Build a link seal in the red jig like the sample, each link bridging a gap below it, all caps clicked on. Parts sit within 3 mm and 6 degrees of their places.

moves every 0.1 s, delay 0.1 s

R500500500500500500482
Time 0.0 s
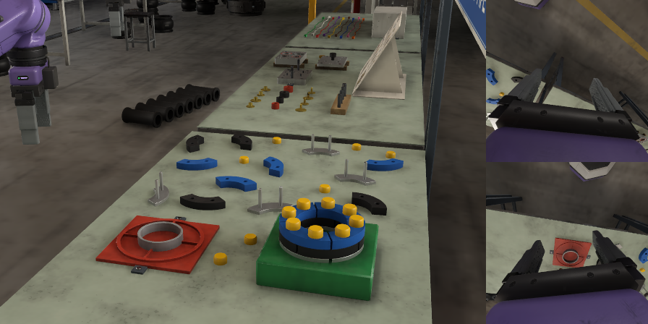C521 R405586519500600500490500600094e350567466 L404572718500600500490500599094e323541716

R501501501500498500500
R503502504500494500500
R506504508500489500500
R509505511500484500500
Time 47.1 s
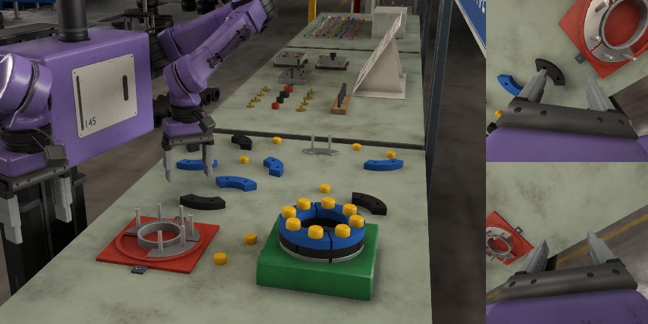C521 R425602454500600500439500421076e346576463 L475623558500600500407500463075e508541631

L547500555501509499500
L547500555500509499500
L547500554500509499500
L547500554501509500500
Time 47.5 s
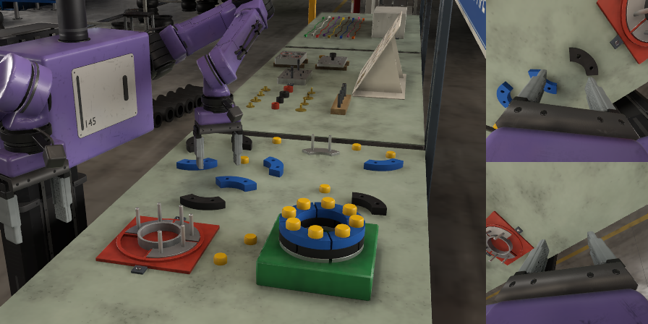C521 R425602454500600500439500421076e346576463 L490622576500600499404500473075e505544656

L547500555501509500500
L547501555501509500500
L547501555501509499500
L547501555501509499500
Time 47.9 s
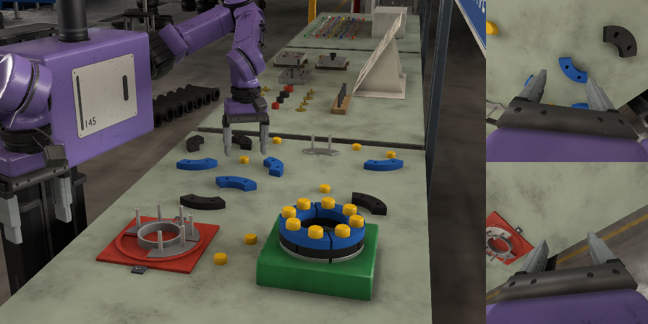C521 R425602454500600500439500421076e346576463 L506622594500600499401499483075e497551677

L548500555501509499500
L548500555501509500500
L548500555502509500500
L548501555502509500500
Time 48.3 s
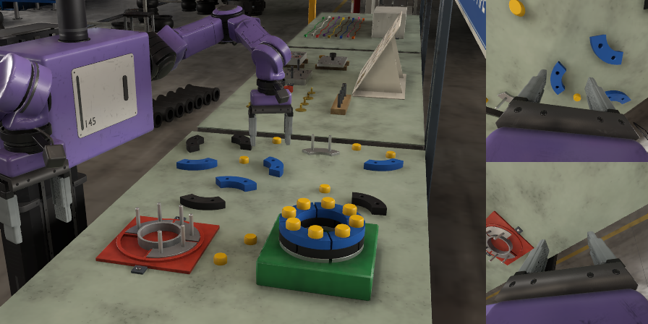C521 R425602454500600500439500421076e346576463 L519622610500600498400500492075e490560687

L547501556502509499500
L547501556501509499500
L547502556501509500500
L548503556501509500500
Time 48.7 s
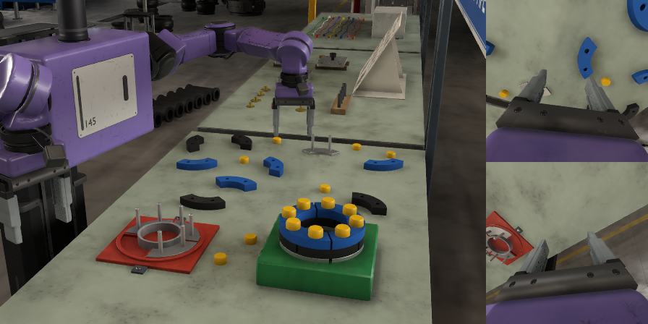C521 R425602454500600500439500421076e346576463 L534622627500600499400500503075e483571694

L548505555501509500500
L543508550501508499500
L537510543501507499500
L526511531
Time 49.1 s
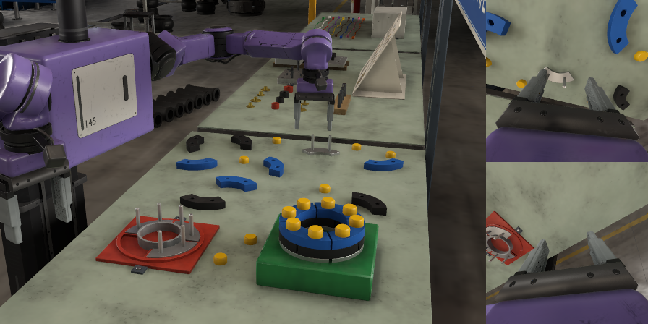C521 R425602454500600500439500421076e346576463 L549624645500600499401500513075e482575695

L517509519502503499500
L508507509
hold
hold
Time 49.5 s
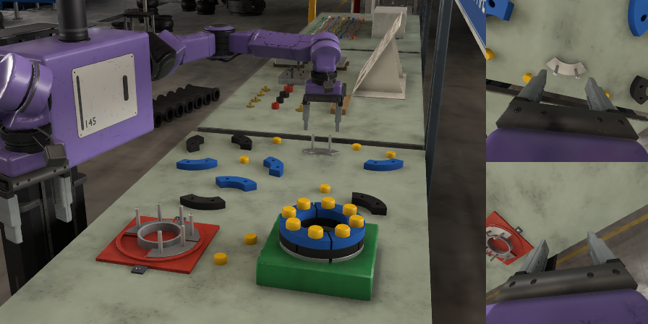C521 R425602454500600500439500421076e346576463 L554628651500600500401500517075e482574694

L501500501500500500500
hold
hold
hold
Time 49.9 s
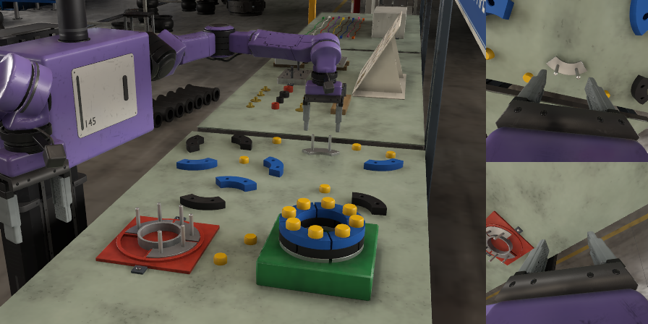C521 R425602454500600500439500421076e346576463 L554628651500600500401500517075e482573694

L499506499
L499513499500501500500
L499521499
L500523500
L500521500
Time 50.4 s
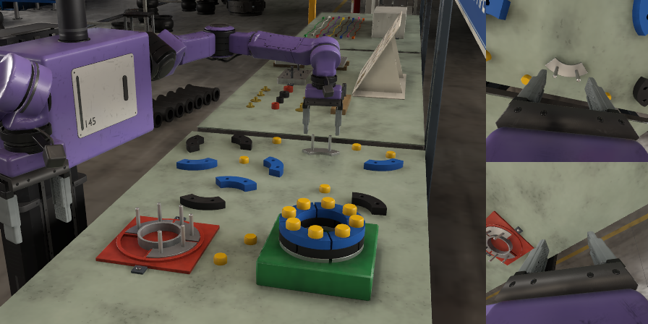C521 R425602454500600500439500421076e346576463 L554631651500600500402500517075e483574694

L500515500
L500508500
hold
hold
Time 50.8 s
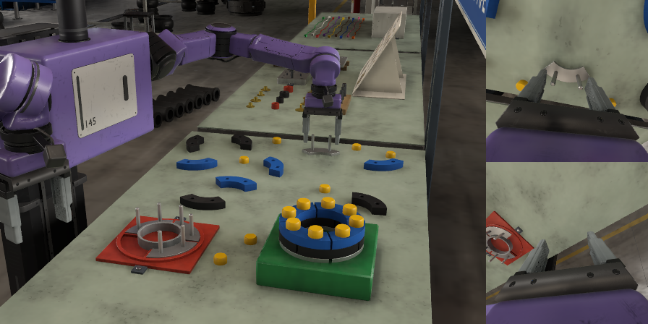C521 R425602454500600500439500421076e346576463 L554637651500600500402500517075e483573694

L500500500500500500460
L500500500500500500460
L500500500500500500460
L500500500500500500490
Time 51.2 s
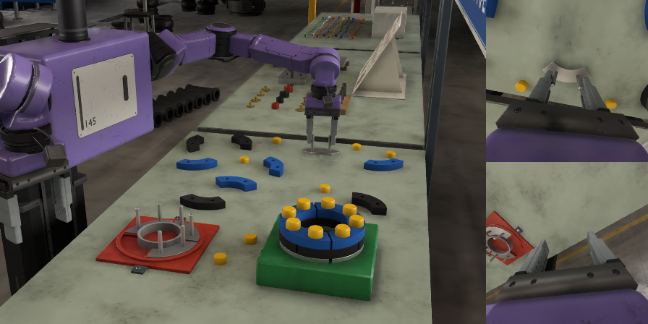C521 R425602454500600500439500421076e346576463 L554637651500600500402500517054e483573694

L500500500500500500490
L500500500500500500490
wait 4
L500492500500498500500
L499482498500496500500
L495467492500491500500
L488456485500485500500
L478454473500480500500
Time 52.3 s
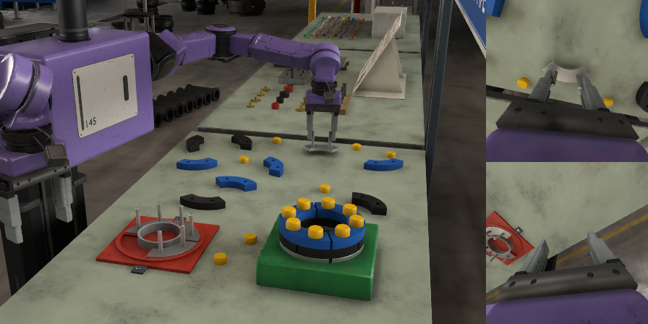C521 R425602454500600500439500421076e346576463 L554633650500600500401500513054e483574694

L469459462500477500500
L463470453500476500500
L460478449500475500500
L458487447500475500500
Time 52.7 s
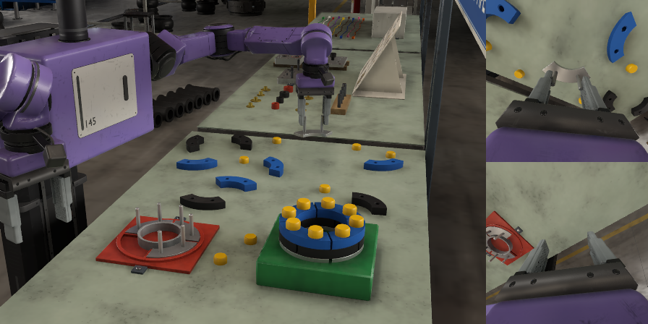C521 R425602454500600500439500421076e346576463 L544618638500600500401500486054e483571694

L456492445499475500500
L456496445499476500500
L456498444499476500500
L456499445499476501500
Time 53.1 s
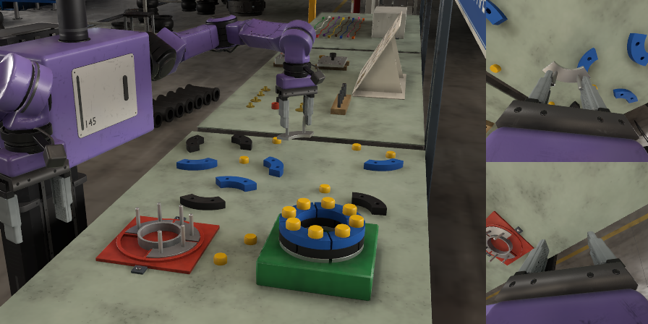C521 R425602454500600500439500421076e346576463 L532615622501600500408501462054e486565692

L456500444499475501500
L455500444499475501500
L455500444499475500500
L456500444499475500500
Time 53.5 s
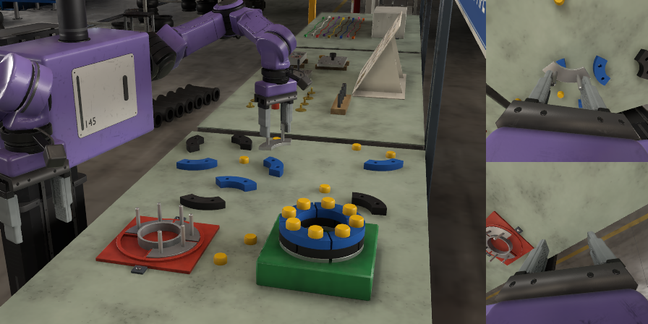C521 R425602454500600500439500421076e346576463 L518615604500600501422501438054e492554683

L456500444499475501500
L456500444499475501500
L455500444499476501500
L455500445499476500500
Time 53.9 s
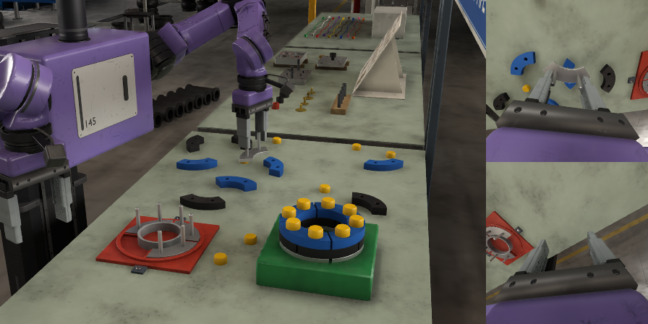C521 R425602454500600500439500421076e346576463 L504615586501600501442501418054e500544668

L455500445499476501500
L456500444499475501500
L456500444499475501500
L455500444499475501500
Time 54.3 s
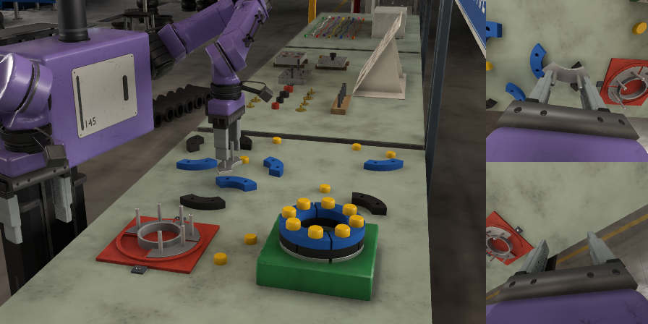C521 R425602454500600500439500421076e346576463 L489615565500600501470501405054e506538641

L455500444499475500500
L455500444499475500500
L455500444499475500500
L455500444499475501500
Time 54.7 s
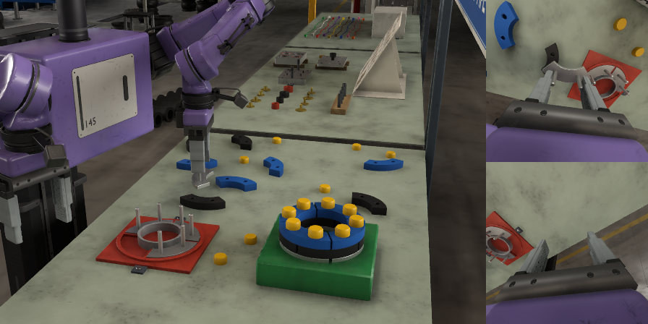C521 R425602454500600500439500421076e346576463 L476615550501600501495501400054e505537624

L456500444499475501500
L456501444499475501500
L456503444499475500500
L456506445499476500500
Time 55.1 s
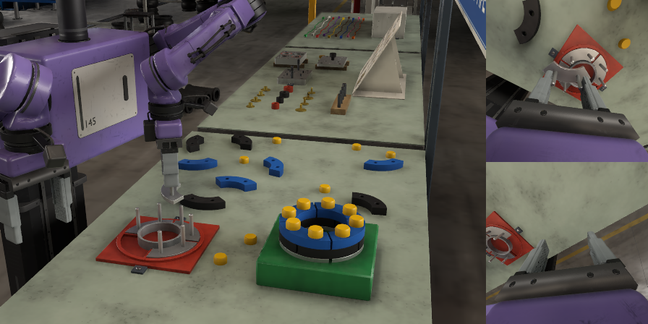C521 R425602454500600500439500421076e346576463 L461616529500600501526501404054e496539598

L458511448499477500500
L469522462499482501500
L481531477499489501500
L493530491
